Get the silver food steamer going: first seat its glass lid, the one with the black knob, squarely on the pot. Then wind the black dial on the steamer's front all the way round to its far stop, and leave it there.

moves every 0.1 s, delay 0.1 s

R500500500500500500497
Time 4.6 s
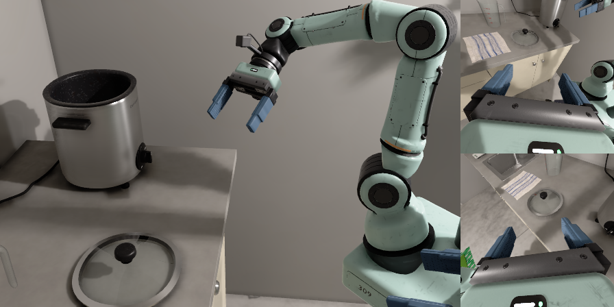C533 R500613466450556434422503562094e591565464 L558612357431544558564501576094e657570367

R491505494501498500500
R477513486502495500496
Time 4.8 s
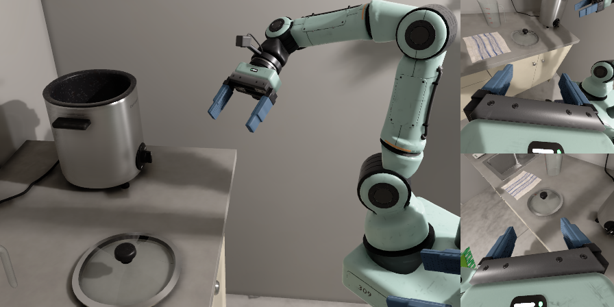C533 R499613465450556434422503562091e590565464 L558612357431544558564501576094e657570367

R461522475503491499500
R450529468503488499495
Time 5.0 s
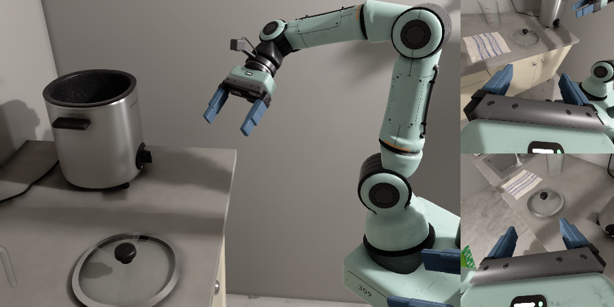C533 R494616462453557433419502558087e585565467 L558612357431544558564501576094e657570367

R444532463504487499500
R442534461504486499496
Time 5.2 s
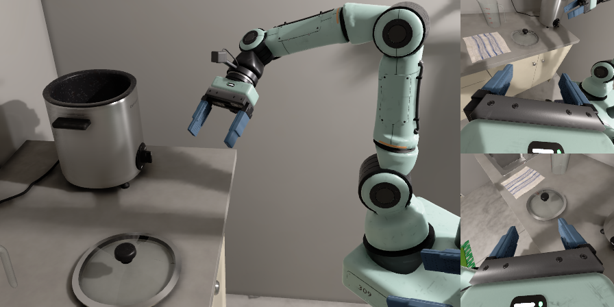C533 R484622456459559431414501552082e575566470 L558612357431544558564501576094e657570367

R441536459504486499500
R442537458504486499496
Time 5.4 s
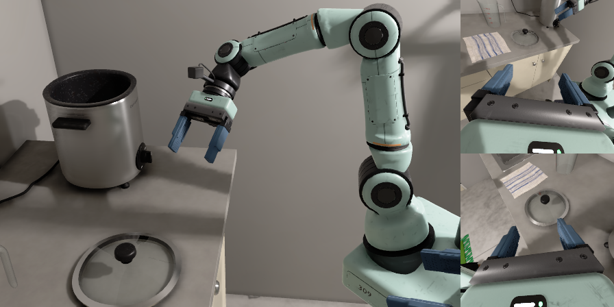C533 R474627449466561429410501544078e563568472 L558612357431544558564501576094e657570367

R445538457504486499500
R450537458504487499500
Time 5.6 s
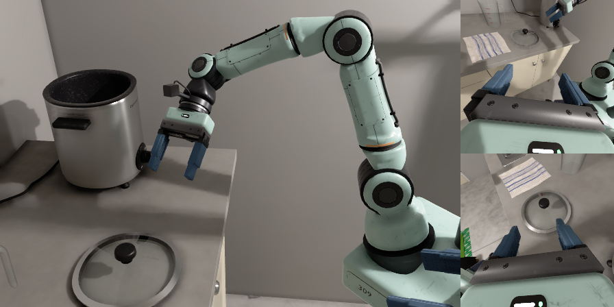C533 R465634441472563428407501536074e551572473 L558612357431544558564501576094e657570367

R459535461504489500500
R469532465503491500500
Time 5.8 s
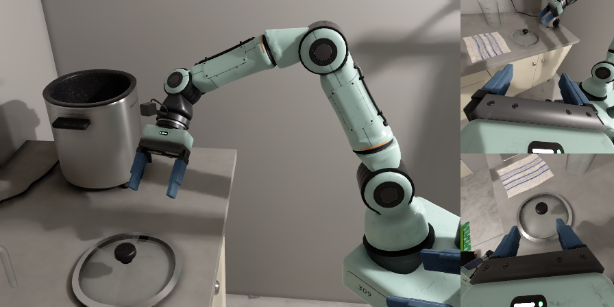C533 R457640434478565427404501529074e541578472 L558612357431544558564501576094e657570367

R480523474502493500500
R490513486501496500497
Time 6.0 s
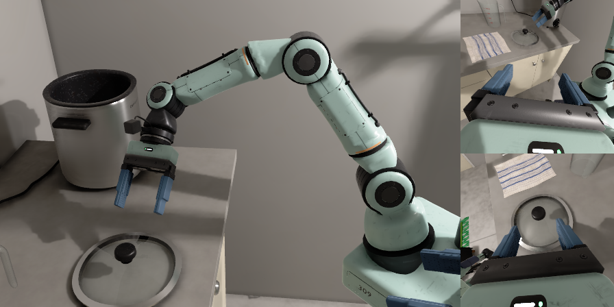C533 R453645428482566427403500525074e535582471 L558612357431544558564501576094e657570367

R497505496501499500497
hold
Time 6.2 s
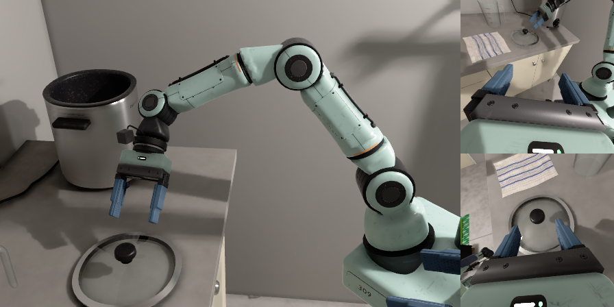C533 R452646427483567427403500523071e533583471 L558612357431544558564501576094e657570367

hold
R500499500
